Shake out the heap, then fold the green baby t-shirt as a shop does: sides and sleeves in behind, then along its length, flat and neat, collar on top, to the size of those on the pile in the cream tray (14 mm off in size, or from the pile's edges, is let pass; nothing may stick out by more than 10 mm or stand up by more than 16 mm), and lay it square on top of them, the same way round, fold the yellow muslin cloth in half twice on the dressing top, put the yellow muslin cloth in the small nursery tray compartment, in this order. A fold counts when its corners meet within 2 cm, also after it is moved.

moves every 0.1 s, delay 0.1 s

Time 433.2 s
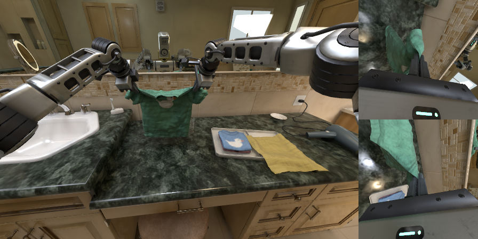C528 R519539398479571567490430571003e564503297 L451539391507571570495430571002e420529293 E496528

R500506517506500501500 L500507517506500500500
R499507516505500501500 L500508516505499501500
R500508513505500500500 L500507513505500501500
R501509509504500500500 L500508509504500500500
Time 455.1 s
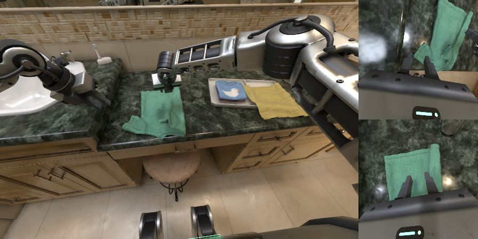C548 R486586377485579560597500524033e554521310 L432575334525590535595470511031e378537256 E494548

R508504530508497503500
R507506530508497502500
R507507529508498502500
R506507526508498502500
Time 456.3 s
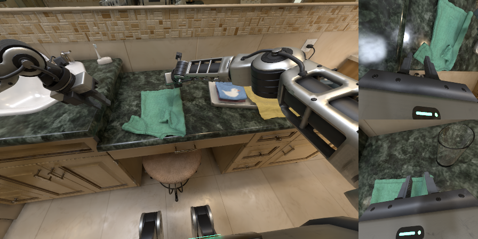C548 R491590400476564573595500531033e552533310 L432575334525590535595470511031e378537256 E494548

R506518504502501500500
R504517504502500500500
R503516503
R501514502
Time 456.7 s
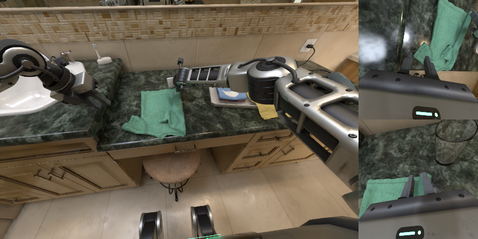C548 R494598401476562575595499531022e551538310 L432575334525590535595470511031e378537256 E494548

R499512500
R499510501
R500508501
R501506500
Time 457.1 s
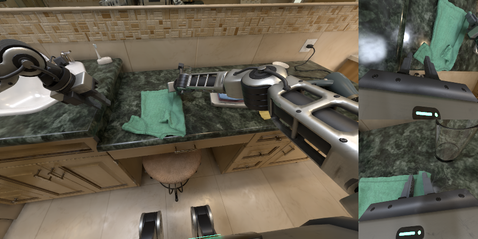C548 R494603402476562575595499531022e549541309 L432575334525590535595470511031e378537256 E494548

R500503500
hold
hold
R500500500500500501497
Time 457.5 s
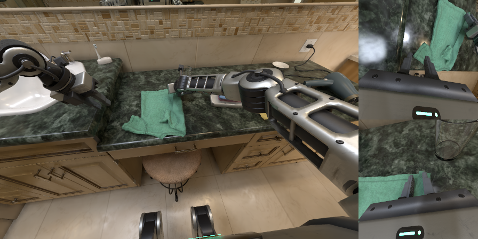C548 R494604402476562575595499531022e549542309 L432575334525590535595470511031e378537256 E494548

hold
R500500500500500500500
hold
R500500500500500500496
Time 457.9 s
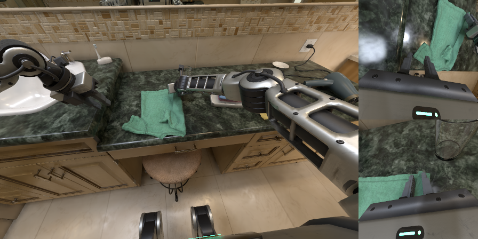C548 R494604402476562575595500531019e549542309 L432575334525590535595470511031e378537256 E494548

hold
R500500500500500500493
hold
R500500500500500500503
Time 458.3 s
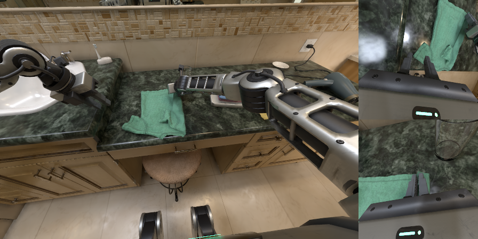C548 R494604402476562575595500531006e549542309 L432575334525590535595470511031e378537256 E494548

hold
R500500500500500500497
hold
hold
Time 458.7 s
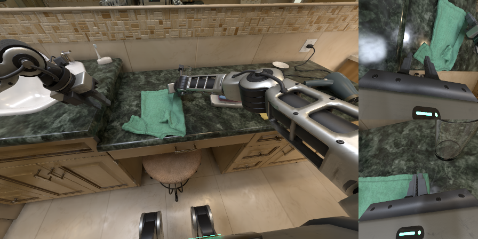C548 R494604402476562575595500531002e549542309 L432575334525590535595470511031e378537256 E494548

R500501500500500500504
R500501500500500500495
hold
R500500500
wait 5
R499498499500501500500
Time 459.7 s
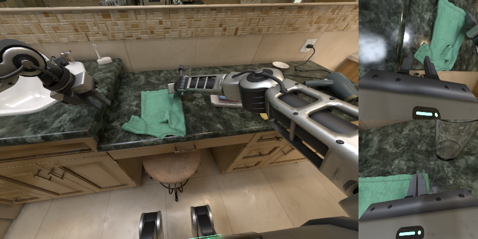C548 R494604402476562575595500531002e549542309 L432575334525590535595470511031e378537256 E494548

R497495499500502500500
R495493499500503500500
R494492498500504500500
R494493498500504500500
